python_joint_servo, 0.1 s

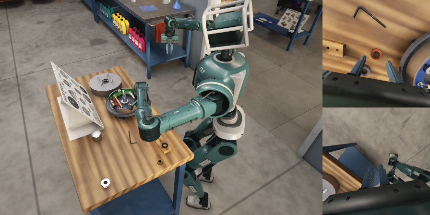R joints 105 75 -87 112 -80 105 -66, 385 -359 204, 0 0 -100, -97 -26 0, 16. L joints 87 48 -93 116 86 -86 117, 400 175 65, -1 0 -100, 76 -66 0, 57. Torso joints 383. Base. Camera 72 1020 947, 19 -72 -67, -96 -26 1
right.servo_j([1.828, 1.310, -1.519, 1.955, -1.390, 1.824, -1.159])
right.gripper.move(0.016)
left.servo_j([1.518, 0.838, -1.625, 2.028, 1.504, -1.502, 2.048])
left.gripper.move(0.057)
torso.move(0.383)
base.move(0.000, 0.000, 0.000)

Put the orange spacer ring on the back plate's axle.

left.servo_j([1.499, 0.838, -1.634, 2.026, 1.481, -1.483, 2.049])
